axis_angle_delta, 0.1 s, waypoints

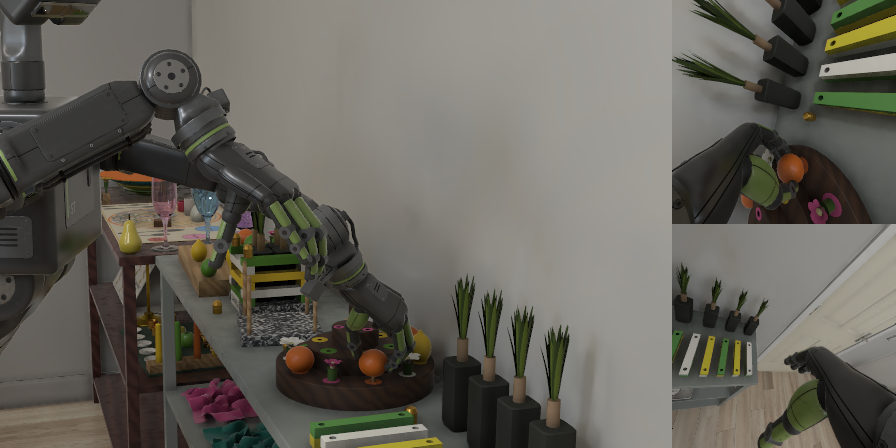R 432 -454 318, 0 0 -100, 98 -22 0, 96, tips 15 -12 123, 21 106 124, 4 106 125, -13 107 122, -28 104 102. L 562 -68 79, -9 39 -91, -96 20 18, 35, tips 14 -22 124, 23 -73 125, 6 -72 125, -10 -43 56, -22 -42 51. Base. Camera 532 -1556 580, -2 98 -19, 100 2 1

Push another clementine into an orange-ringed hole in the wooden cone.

right position: 0.1 0.0 0.0; rotation: -0.44 -0.51 0.73 0.4
left position: 0.0 0.0 -0.6; gripper: 2.1; thumb: 0.4 -3.0 -1.0; index: -0.2 1.5 -0.4; middle: 0.0 1.2 -0.4; ring: 0.1 0.0 0.0; little: 0.1 0.0 0.0
base: 0.0 0.0 0.0
